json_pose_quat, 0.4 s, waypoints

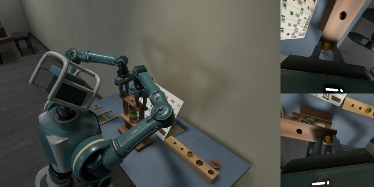R 423 -10 319, 0 -1 -100, 44 -90 0, 35. L 427 169 319, -1 0 -100, -98 -21 0, 35. Base. Camera -98 -717 924, 51 69 -51, 80 -60 -3
{"right": {"position": [0.423, -0.010, 0.319], "rotation": [0.003, 0.974, 0.227, -0.002], "gripper": 0.035}, "left": {"position": [0.427, 0.169, 0.319], "rotation": [0.000, 0.778, -0.628, -0.003], "gripper": 0.035}, "base": [0.000, 0.000, 0.000]}

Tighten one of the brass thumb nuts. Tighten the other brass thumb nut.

{"right": {"rotation": [0.003, 0.973, 0.230, -0.001], "gripper": 0.014}, "left": {"position": [0.427, 0.170, 0.319], "rotation": [0.000, 0.780, -0.626, -0.002], "gripper": 0.015}}
